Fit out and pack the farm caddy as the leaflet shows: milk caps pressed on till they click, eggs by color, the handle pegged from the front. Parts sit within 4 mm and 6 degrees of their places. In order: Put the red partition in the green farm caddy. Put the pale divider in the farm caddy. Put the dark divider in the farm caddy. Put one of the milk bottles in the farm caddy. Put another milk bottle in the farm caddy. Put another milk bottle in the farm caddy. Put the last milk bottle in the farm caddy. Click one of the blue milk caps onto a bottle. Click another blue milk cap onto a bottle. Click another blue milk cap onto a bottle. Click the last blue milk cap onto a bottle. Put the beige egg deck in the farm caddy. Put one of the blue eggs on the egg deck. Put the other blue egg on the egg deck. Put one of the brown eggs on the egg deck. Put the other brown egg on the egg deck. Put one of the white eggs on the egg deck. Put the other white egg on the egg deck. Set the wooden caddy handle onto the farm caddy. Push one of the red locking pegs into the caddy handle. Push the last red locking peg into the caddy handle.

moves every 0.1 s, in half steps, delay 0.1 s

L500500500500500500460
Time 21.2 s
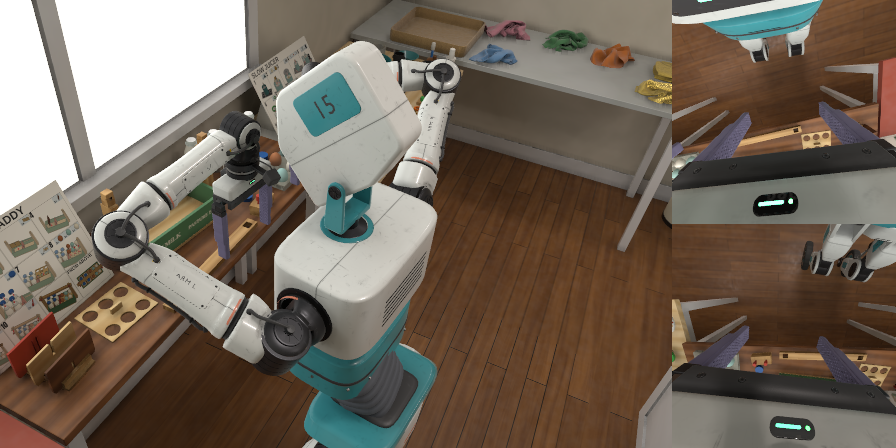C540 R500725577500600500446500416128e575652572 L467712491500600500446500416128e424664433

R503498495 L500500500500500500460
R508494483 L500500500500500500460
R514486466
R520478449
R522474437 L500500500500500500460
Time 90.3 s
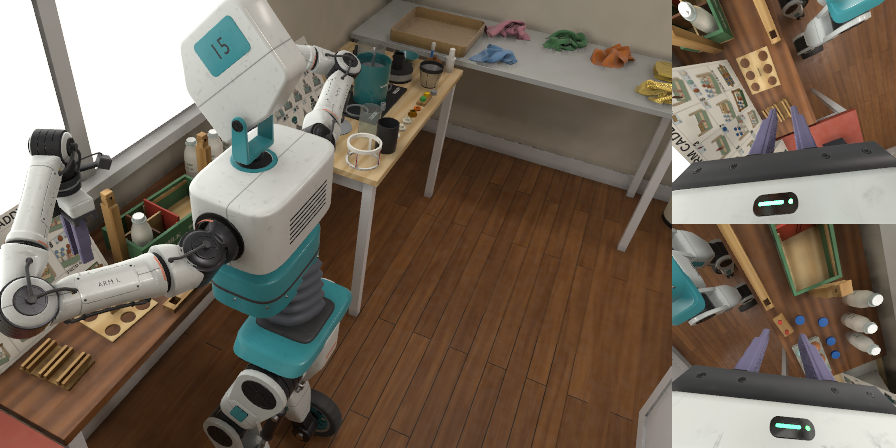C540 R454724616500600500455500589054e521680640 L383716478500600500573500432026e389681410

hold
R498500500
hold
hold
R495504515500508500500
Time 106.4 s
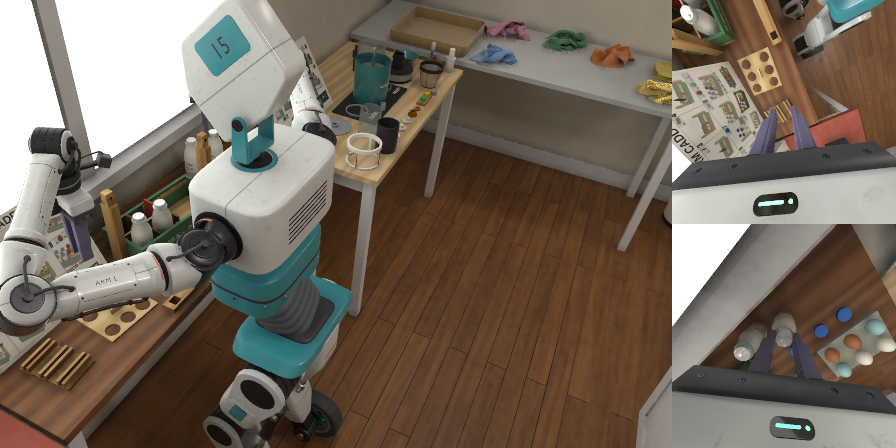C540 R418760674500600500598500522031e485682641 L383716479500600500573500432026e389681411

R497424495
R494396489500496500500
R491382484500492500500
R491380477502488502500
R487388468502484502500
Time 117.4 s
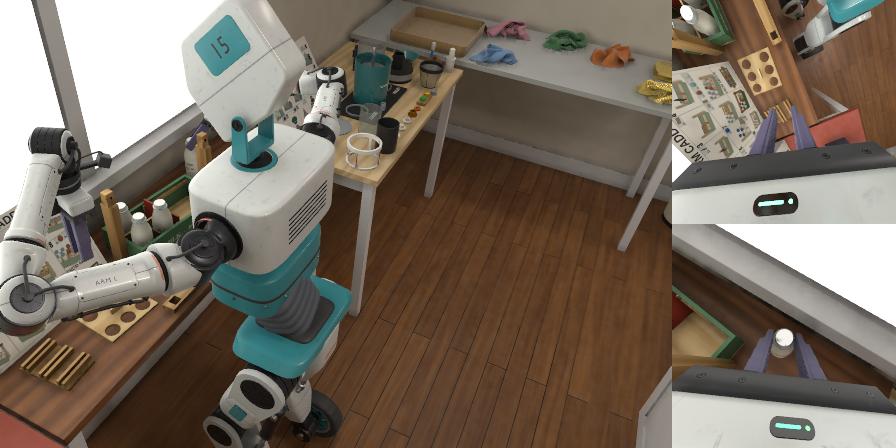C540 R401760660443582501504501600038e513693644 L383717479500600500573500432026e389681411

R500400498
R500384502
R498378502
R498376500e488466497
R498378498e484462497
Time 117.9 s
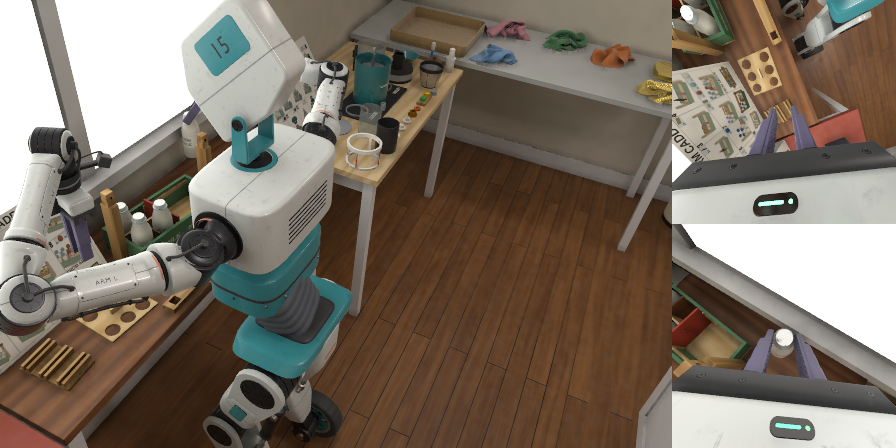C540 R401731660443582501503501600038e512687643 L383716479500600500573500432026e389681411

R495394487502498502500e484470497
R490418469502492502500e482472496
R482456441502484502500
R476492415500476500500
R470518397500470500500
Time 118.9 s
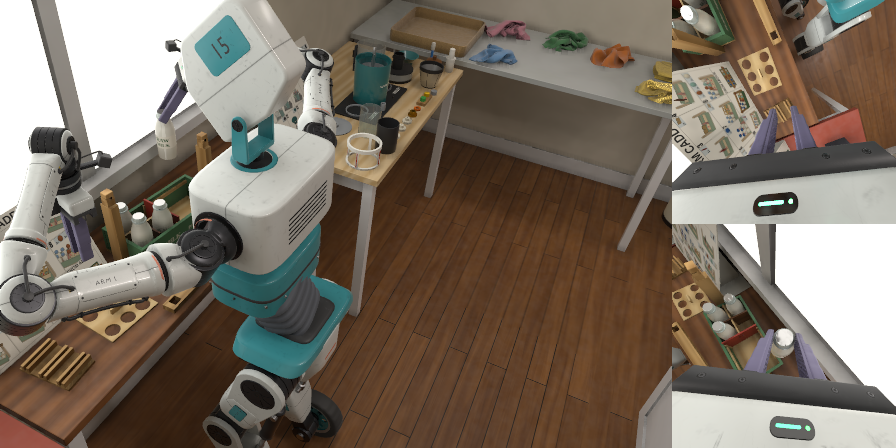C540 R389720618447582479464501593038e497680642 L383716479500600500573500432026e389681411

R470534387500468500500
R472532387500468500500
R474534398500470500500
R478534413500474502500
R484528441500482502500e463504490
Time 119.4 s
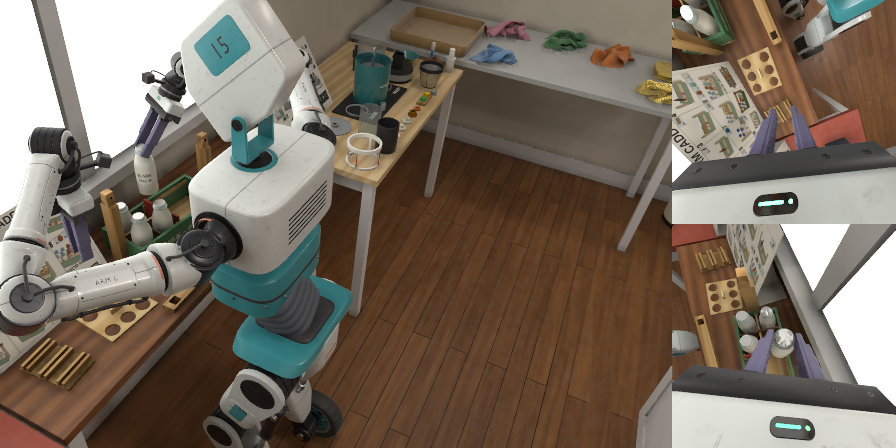C540 R381730588456582465438500578038e480681639 L383717479500600500573500432026e389681411

R490520469500490500500e479500493
R496508489
R500502498
hold
hold
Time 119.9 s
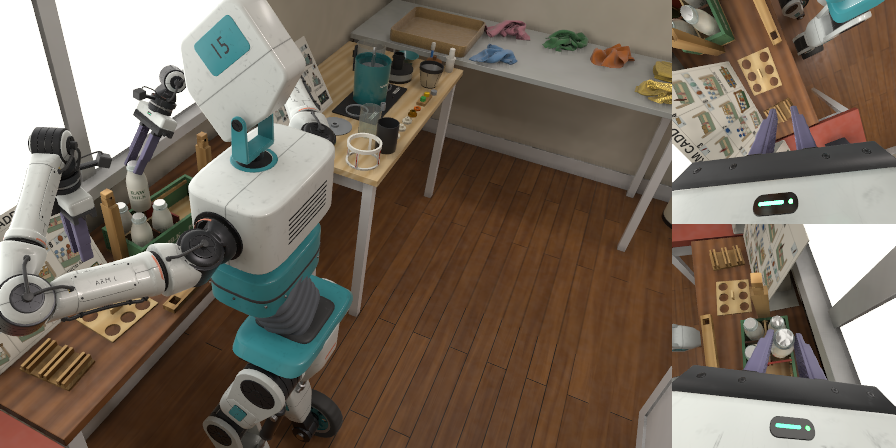C540 R379734582458582462433500574038e476681638 L383716479500600500573500432026e389681411

hold
hold
R502504502498500502500
R503512503
R504524501498500502500
R502534498
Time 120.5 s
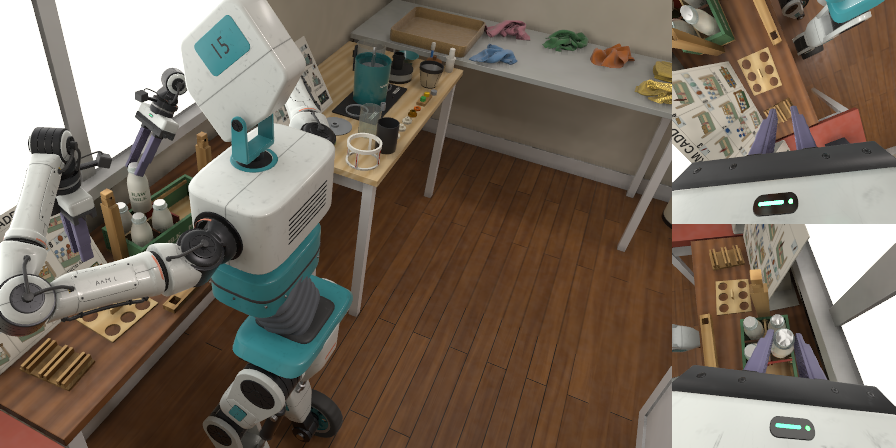C540 R380736582457582461433500574038e477682639 L383716479500600500573500432026e389681411

R502550498
R500560500
R500562500
R502558500
R502546500
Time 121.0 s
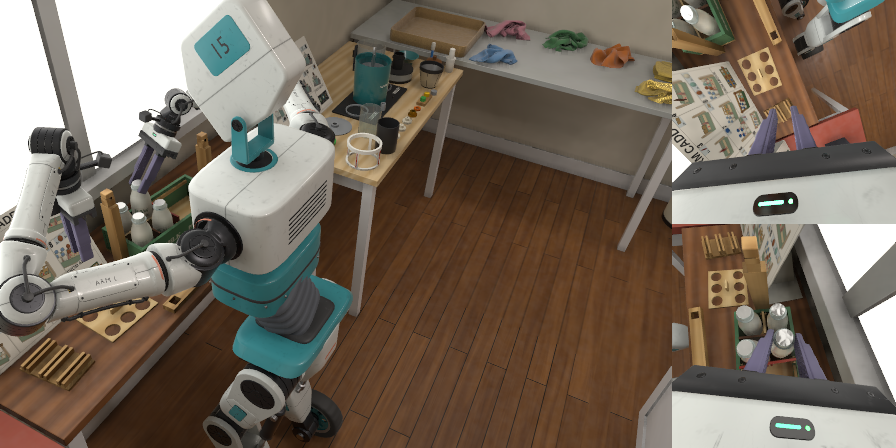C540 R380754582457581460433501574038e477690640 L383717479500600500573500432026e389681411

R500530500e496506499
R500520500
R500512498
R502506500
R502502500
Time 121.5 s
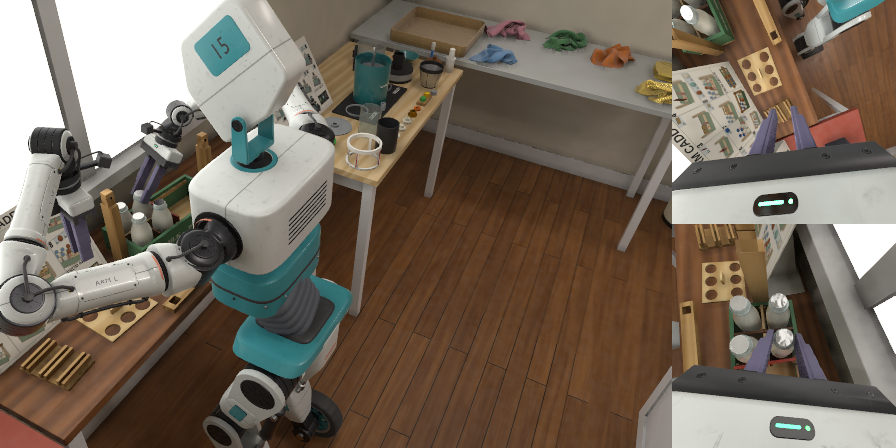C540 R380759582457581461433500574038e476691640 L383716479500600500573500432026e389681411

hold
hold
R500498500
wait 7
R500500500500500500516
hold
hold
hold
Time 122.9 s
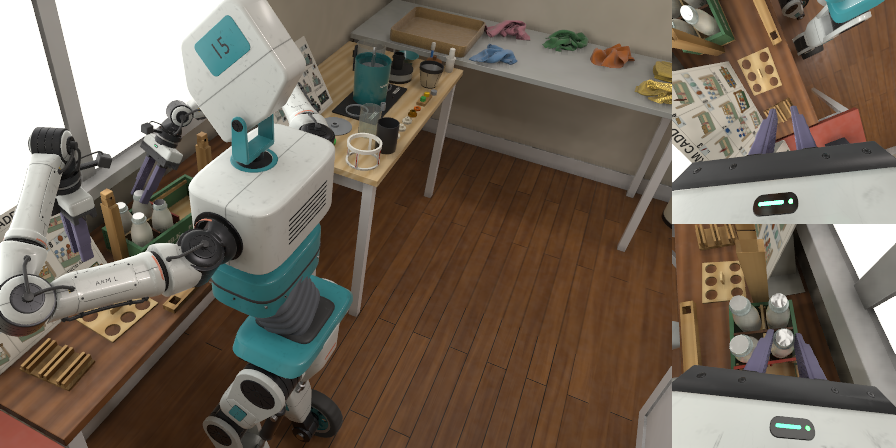C540 R380759582457581461433501574054e476691640 L383716479500600500573500432026e389681411

hold
hold
R500496500
R500478500
R501458504
R509436514500506500500
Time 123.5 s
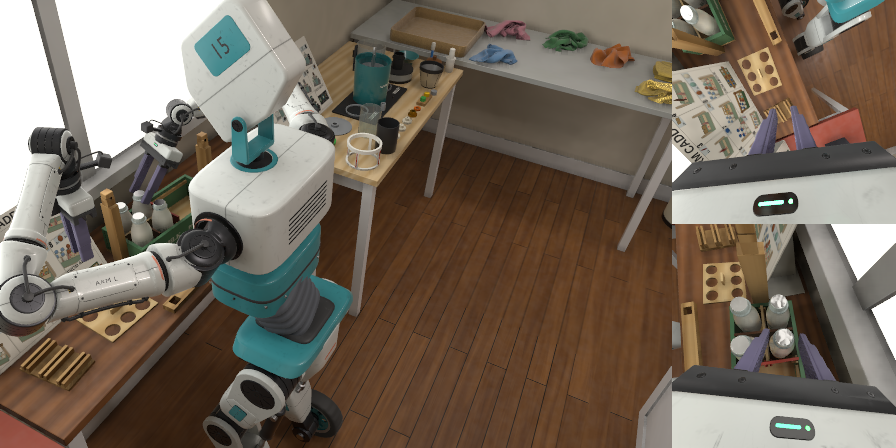C540 R380756582457581460433501574054e477690640 L383717479500600500573500432026e389681411

R520422531503512497500
R536426559506522493500
R549440583507532489500
R561450595507536487500e570474507
R565454603507538485500e569474503
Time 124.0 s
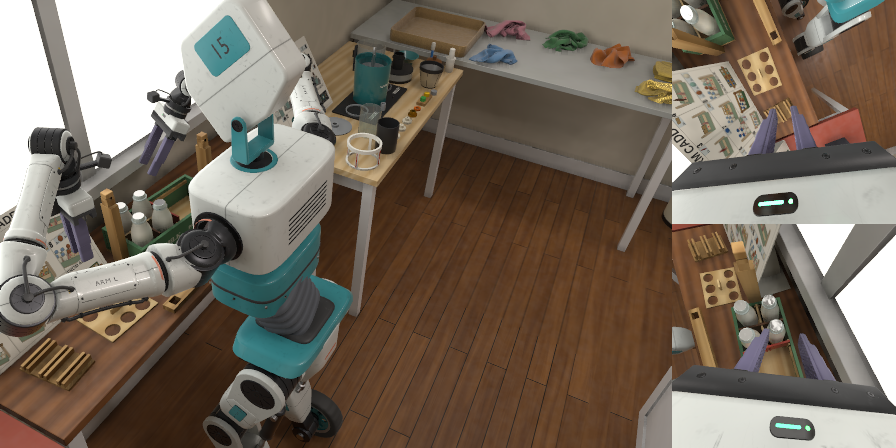C540 R387739595455584471446501584054e488683642 L383717478500600500573500432026e389681411

R567456603506540483500
R567460605506540483500
R567464605506540483500
R569472605504542482500
R569490605502542482500
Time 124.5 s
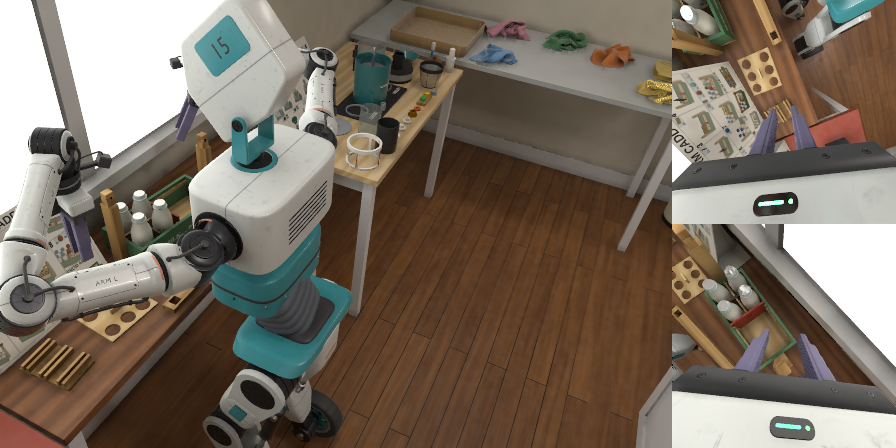C540 R406727623460591491481501598054e505680642 L383716479500600500573500432026e389681411

R569512604500540482500
R567540597500538482500e531512499
R560564589500536484500
R557576584499534485500
R558586581499532485500
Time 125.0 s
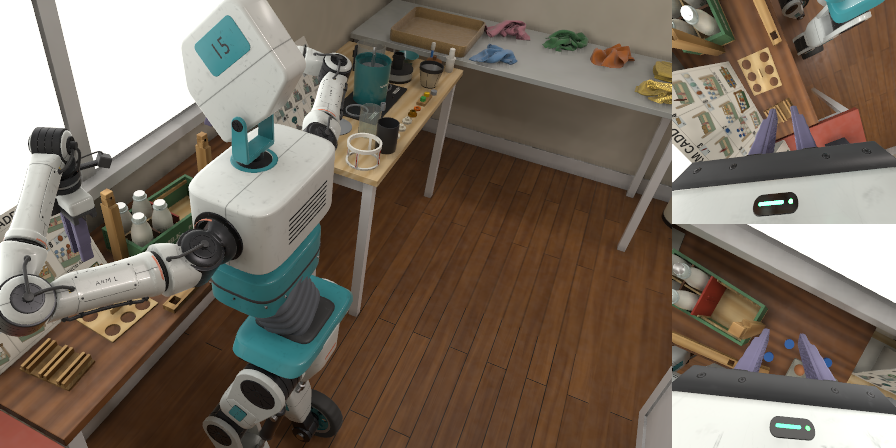C540 R424733650474597503519502598054e515684642 L383716479500600500573500432026e389681411

R556586578497532487500
R555586576497532487500
R555586576496532489500
R554586578494532489500
R554584578494530489500
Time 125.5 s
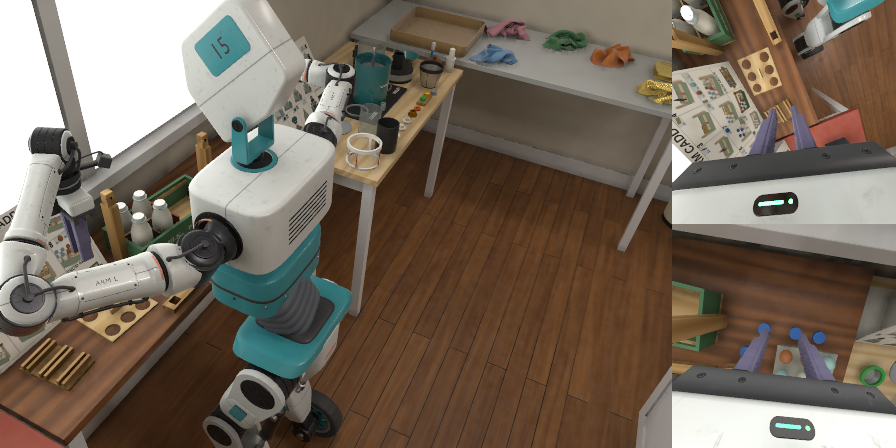C540 R440757672488599505548501588054e518691642 L383716479500600500573500432026e389681411

R553584573494530489500e474504505
R549580566494528490500
R540572558495524493500
R528558539499516496500
R514538521500510498500
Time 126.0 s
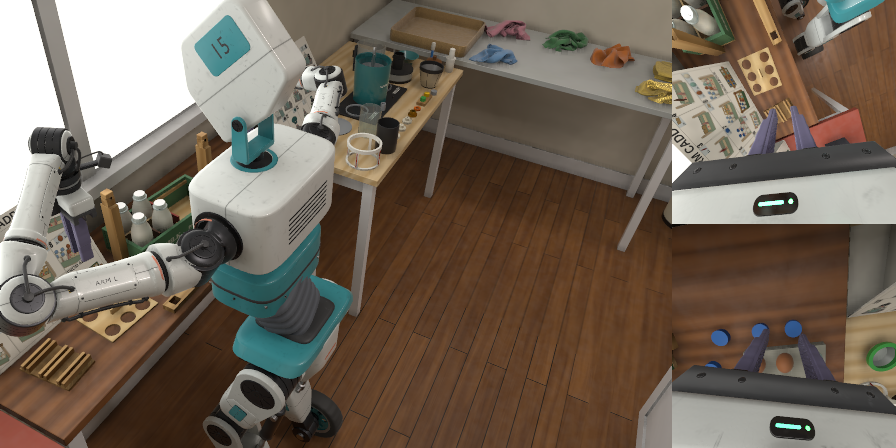C540 R454779691499600500570501571054e510694644 L383716479500600500573500432026e389681411

R504516509
hold
hold
R498502500
R500512500
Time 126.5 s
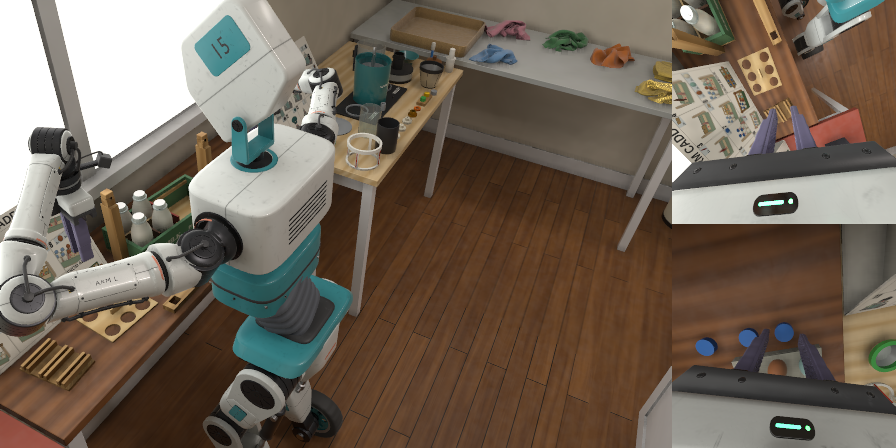C540 R456784694499600500573501568054e508696644 L383716479500600500573500432026e389681411

R500524500
R500532500
R500536500
R500528500
R500516500
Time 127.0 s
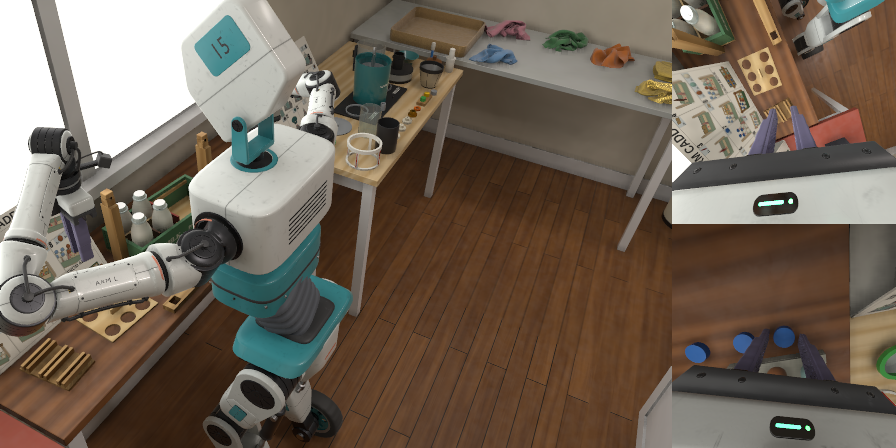C540 R456792694500600500573500568054e506698644 L383716479500600500573500432026e389681411

hold
R498502500
hold
R500500500
R500500500500500500460
R500500500500500500460
R500500500500500500460
hold
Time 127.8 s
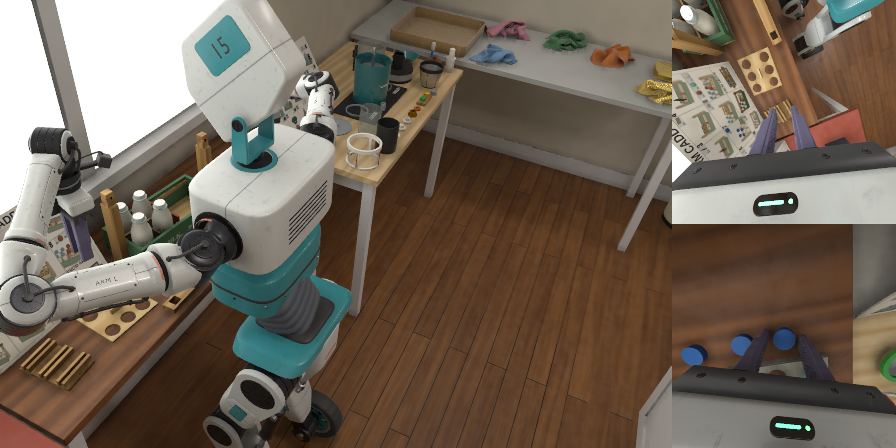C540 R456793694500600500573500568054e505699644 L383716479500600500573500432026e389681411

hold
R500500500500500500461
hold
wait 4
R498482498
R495460493
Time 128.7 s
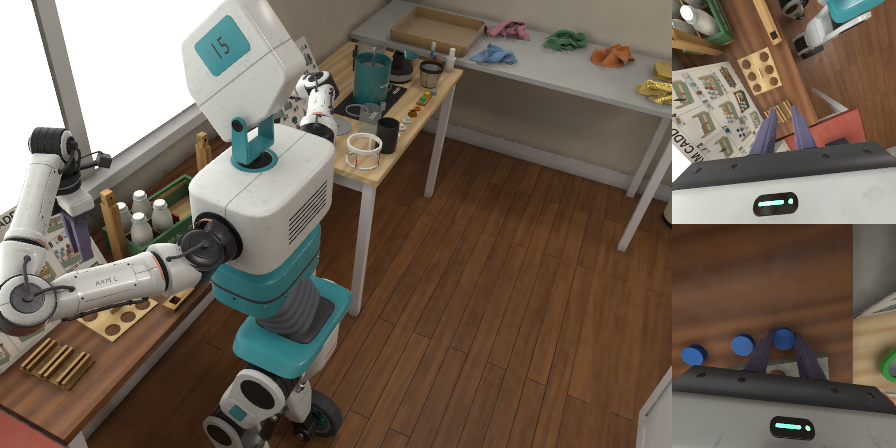C540 R456793694500600500573500568038e505699644 L383716479500600500573500432026e389681411

R486436479
R474420459
R462414440
R453416428e507472497
R449416423e494470499
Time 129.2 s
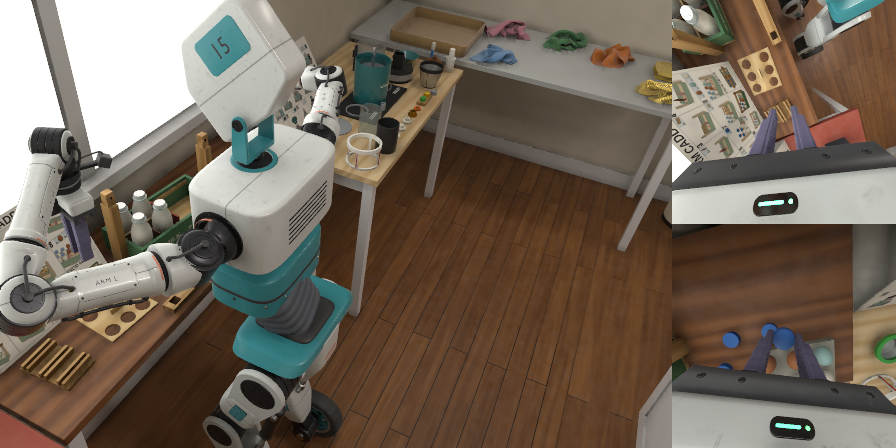C540 R447771681499600501573500568038e512692644 L383716479500600500573500432026e389681411

R448416423
R448416421
R448416421
R448418423
R446416420
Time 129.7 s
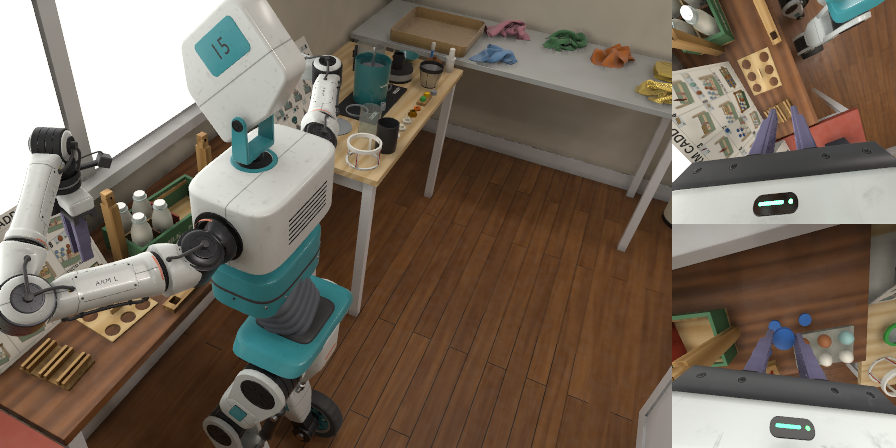C540 R433747660499600500573500568038e506684643 L383716479500600500573500432026e389681411

R448416421e453454492
R448418421e450450487
R444428418
R441444415
R436466408
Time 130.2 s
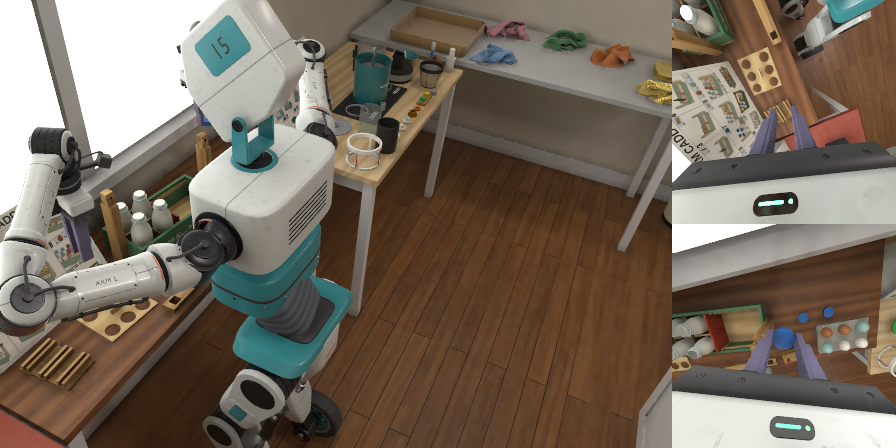C540 R419728639500600500573500568038e495674640 L383717478500600500573500432026e389681411

R434488401
R432506399e429474470
R432520399
R432528399
R432534399
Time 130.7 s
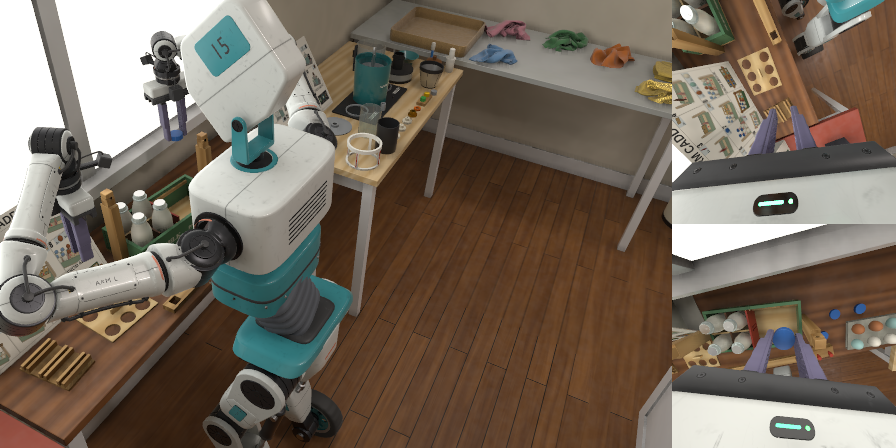C540 R401728612500600500573499568038e475666633 L383716478500600500573500432026e389681411

R432534401
R432534401
R432534401500502502500
R432534401
R436536408
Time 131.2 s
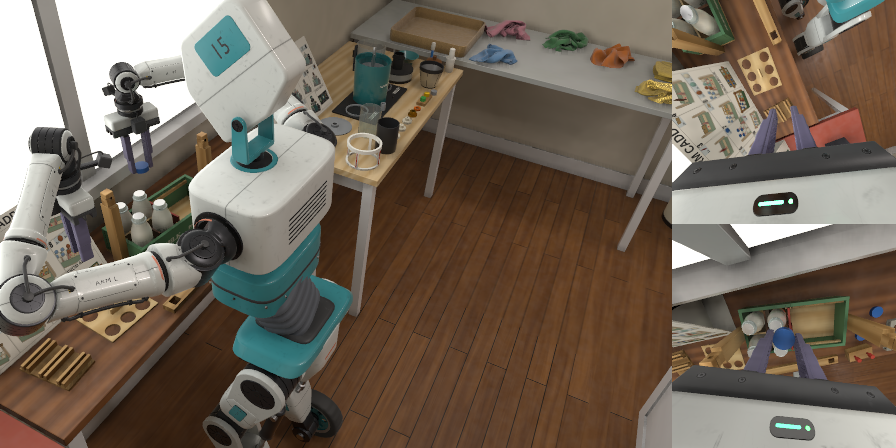C540 R380738581501600500574499567038e447669614 L383716479500600500573500432026e389681411

R446536422
R461530446
R478524470
R492514488
hold
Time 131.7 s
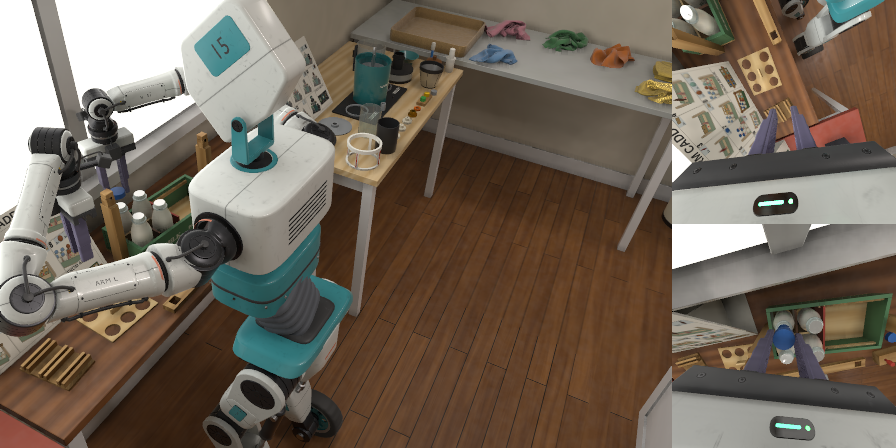C540 R371746567500600500574500567038e437673603 L383716479500600500573500432026e389681411

R500498502
hold
hold
hold
R500510502e498498498
R502522502
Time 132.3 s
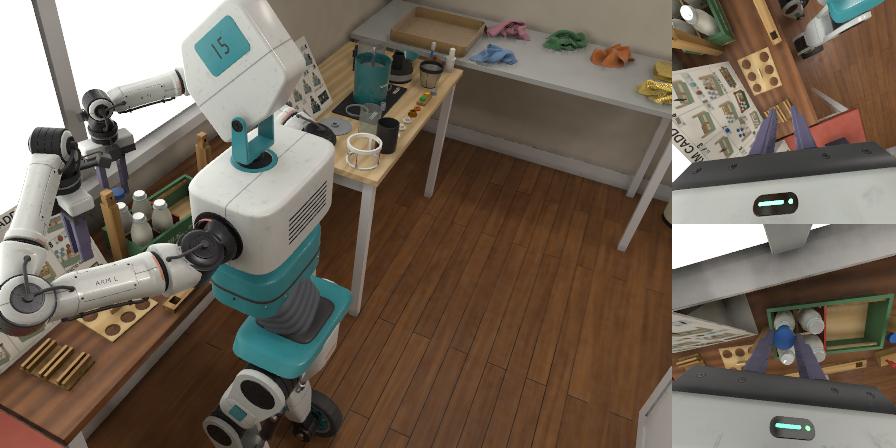C540 R371746568500600500574500567038e437673603 L383716479500600500573500432026e389681411

R502530500
R500532500
R500530500
R500526500
R500522502
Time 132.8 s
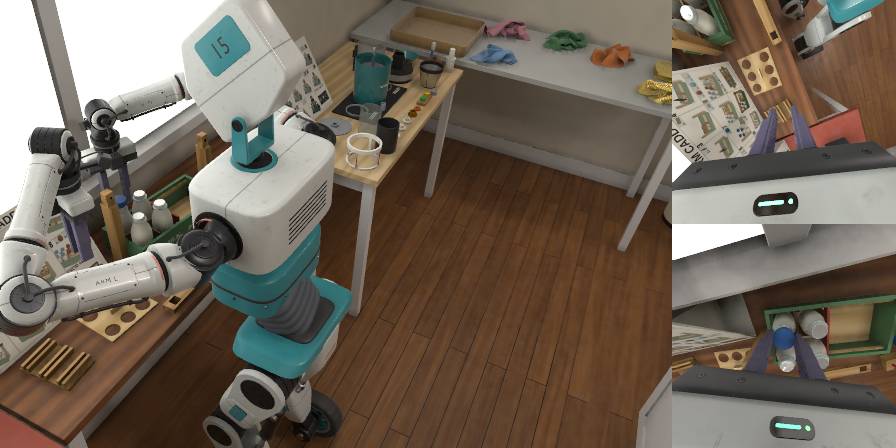C540 R371754568500600500574500567038e437677604 L383716479500600500573500432026e389681411

R500520502
R500520500
R500520498
R500522500
hold
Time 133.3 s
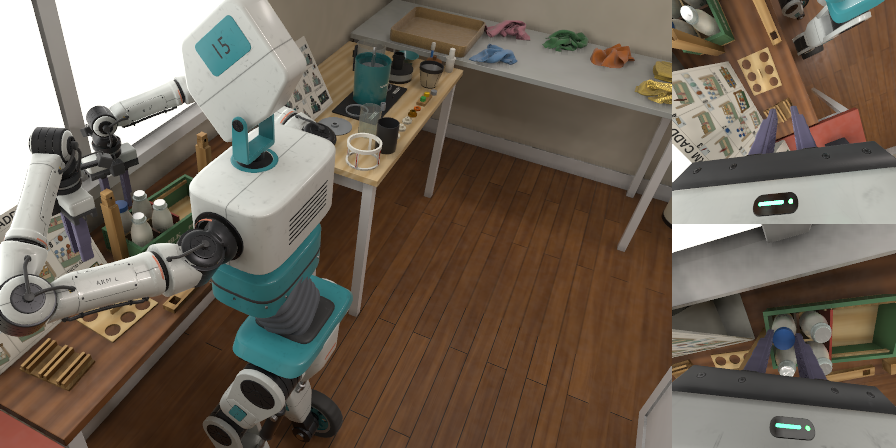C540 R371757568499600500574500567038e436678604 L384716478500600500573500432026e389681411

R500514500
R502504500
R502502500
hold
hold
hold
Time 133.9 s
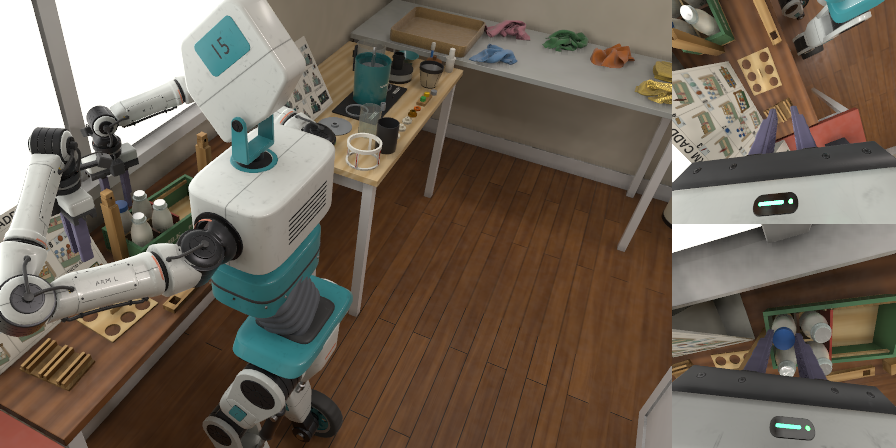C540 R371757568499600500574500567038e437678604 L383716478500600500573500432026e389681411

R500502500500500498515
hold
hold
hold
hold
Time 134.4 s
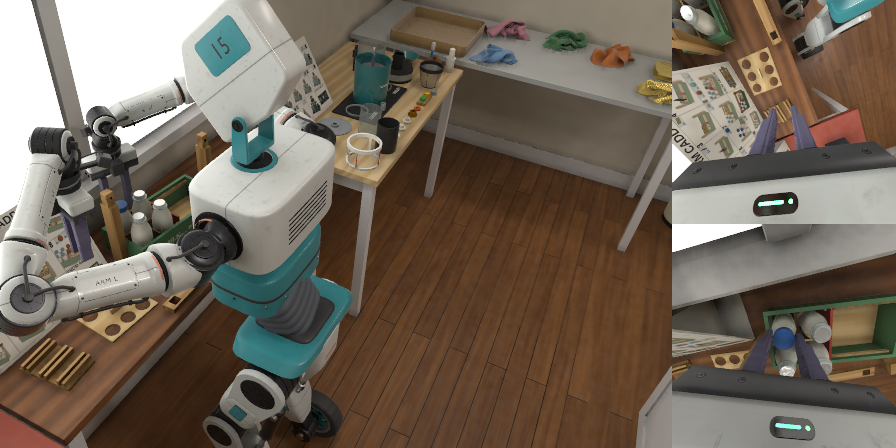C540 R371757568500600500574500567053e436678604 L383716479500600500573500432026e389681411

hold
R500496498
R500480500
R501460504500498502500
R514442521500496502500
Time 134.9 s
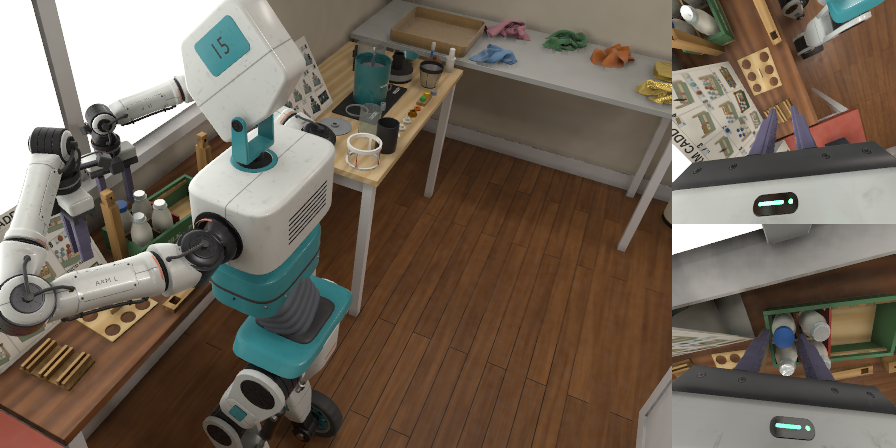C540 R371753568500600500574500568053e437676604 L383716479500600500573500432026e389681411

R528434541500492500500
R544440567500486500500
R559452587500482500500
R567458597500480498500
R568462599500478498500
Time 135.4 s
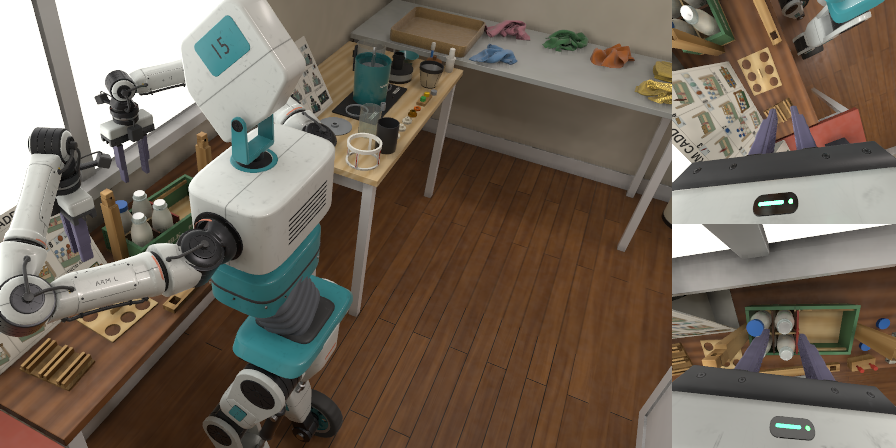C540 R384737588499600500564501577053e453669620 L383716479500600500573500432026e389681411

R570462600500480498500e583490559
R570462602500480498500e583492549
R570464602500478498500
R570468602500478498500
R570474602500480498500
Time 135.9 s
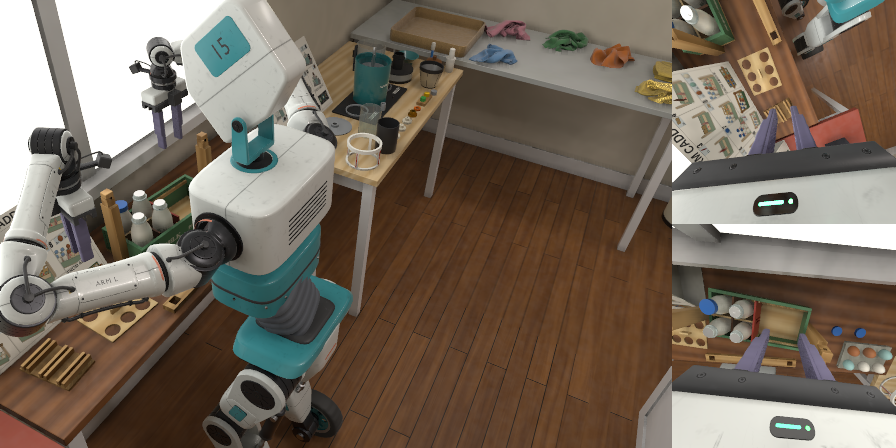C540 R404727616499600500546501589053e477669634 L383716479500600500573500432026e389681411

R570484602500480498500
R568504599500480498500
R563524594502480498500e565526521
R557552586502482498500e558530517
R551574577500484498500
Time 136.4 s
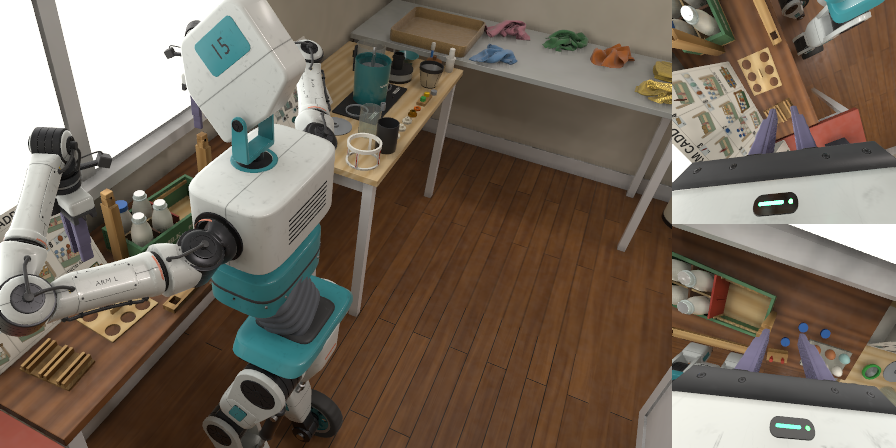C540 R422731642499600500529501596053e496676641 L383716479500600500573500432026e389681411

R548590570500486498500
R546596568502486500500
R547596566502486500500
R547596566500486500500
R544598567500486500500
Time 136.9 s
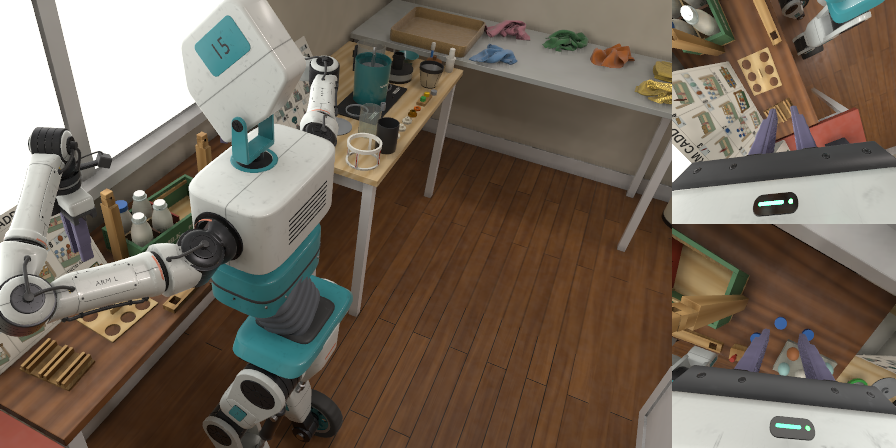C540 R435757661500600499515501599053e508688644 L383716479500600500573500432026e389681411

R544598567502488500500
R542592561502488500500e512522501
R537584553502488500500e504516501
R524566538502492500500e496510501
R514544521e496508501
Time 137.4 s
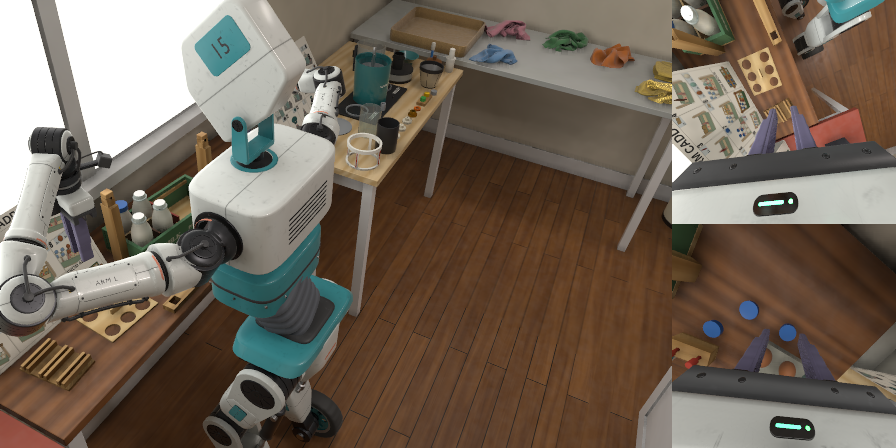C540 R445780676500600499504501600053e510694644 L383716479500600500573500432026e389681411

R504520509e500506500
R502506502
hold
hold
R500510498500498500500
R501524496
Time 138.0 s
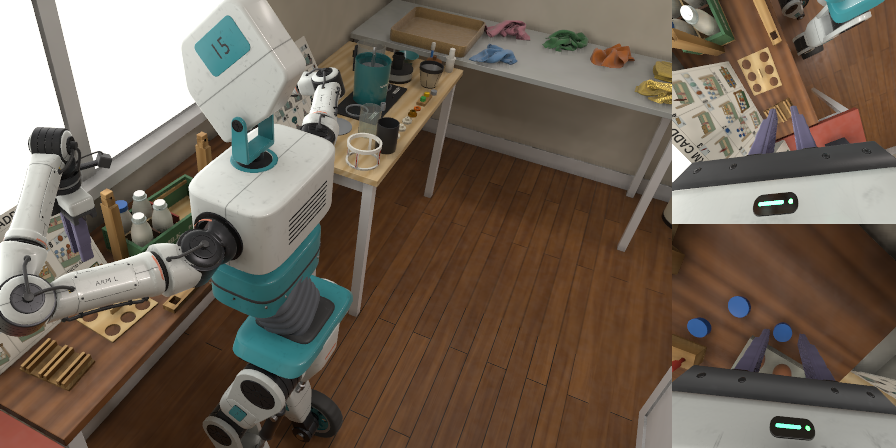C540 R446784678500600500504500600053e510695644 L383716479500600500573500432026e389681411

R501534496
R501538496
R502530498
R502518500
hold
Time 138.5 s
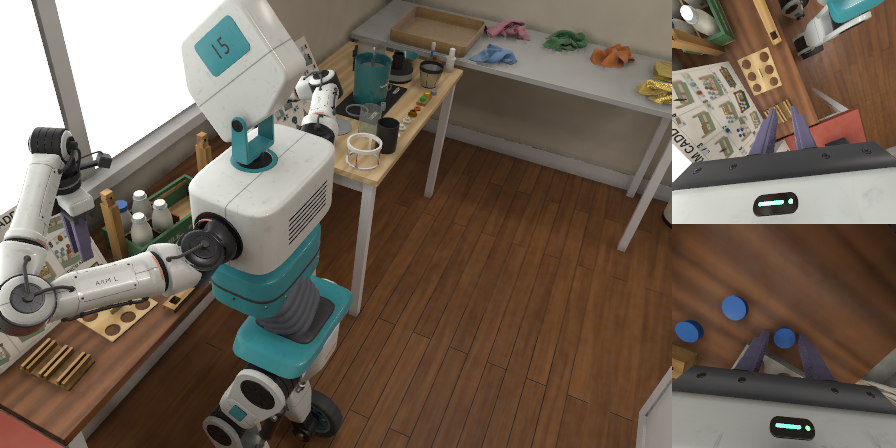C540 R446793677500600500503500600053e508697644 L383716479500600500573500432026e389681411

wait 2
R500500500500500500460
R500500500500500500460
R500500500500500500460
hold
R500500500500500500460
R500500500500500500490
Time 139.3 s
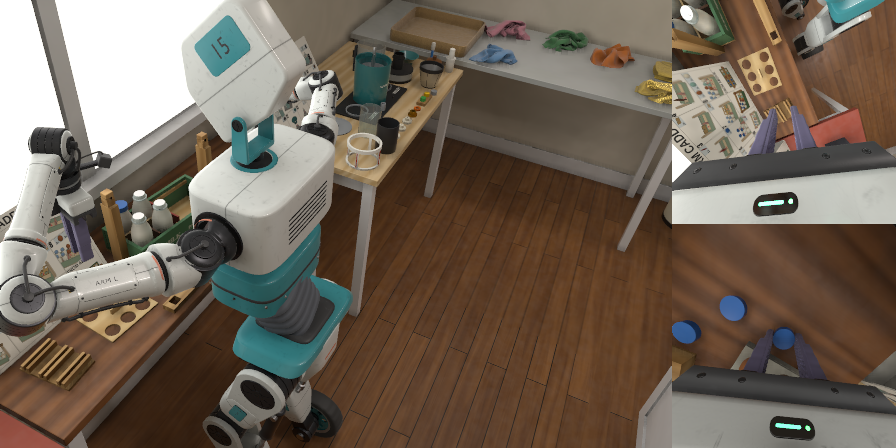C540 R446793677500600500503500600038e508697644 L383716479500600500573500432026e389681411

R500500500500500500490
R500500500500500500490
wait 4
R498482500
R495460495
R487432483500498500500
R478412469500494500500
